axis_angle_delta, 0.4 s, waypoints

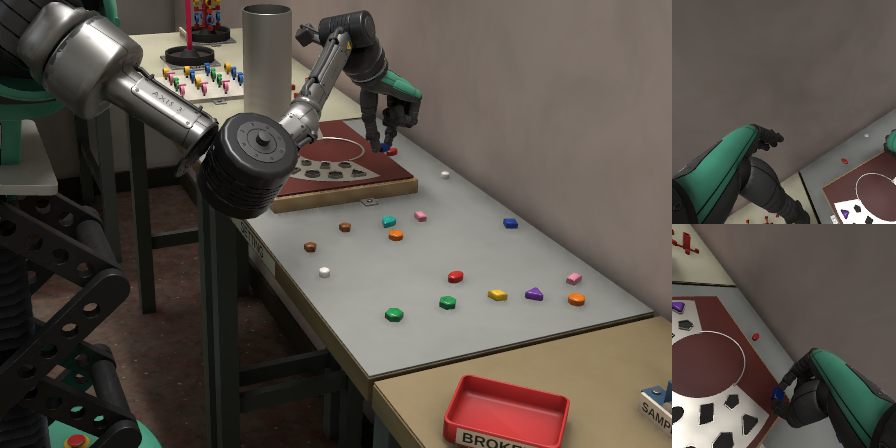R 575 -86 80, 2 1 -100, 92 39 3, 6, tips 15 31 125, 16 59 126, 6 44 69, -10 41 61, -22 40 55. L 587 119 371, 0 0 -100, -100 0 0, 96, tips 15 12 123, 21 -106 124, 4 -106 125, -13 -107 122, -28 -104 102. Base. Camera -35 -1288 563, 37 83 -42, 92 -39 3

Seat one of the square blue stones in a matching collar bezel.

right position: -10.0 13.2 -1.0; rotation: -0.01 0.00 1.00 22.6; gripper: 0.0; thumb: 0.0 0.6 -0.2; index: 0.0 -0.5 -0.1; middle: 0.0 0.0 0.0; ring: 0.0 0.0 0.0; little: 0.0 0.0 0.0
left position: 0.0 0.0 0.0
base: 0.0 0.0 0.0
